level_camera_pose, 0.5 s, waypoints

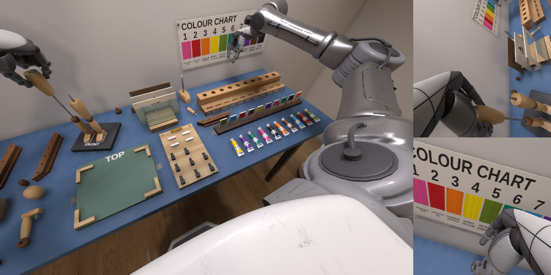R 119 342 754, -33 94 -10, -33 -1 95, 19, tips 14 26 134, 16 76 136, 6 47 80, -11 44 71. L -469 234 387, -35 92 17, -41 2 -91, 17, tips 15 -27 134, 16 -72 135, 7 -48 68, -12 -47 60. Base. Head -27 52. Camera 507, 0 79 61, 100 0 0
R530586439467594490467499595019t500500500i500500500m500500500r500500500 L383558347465592517459502409017t500500500i500500500m500500500r500500500 B500500500 E500500

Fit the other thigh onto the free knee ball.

R530585438467594489468500595019 L383561347465592517459502409002t500486497i502512496
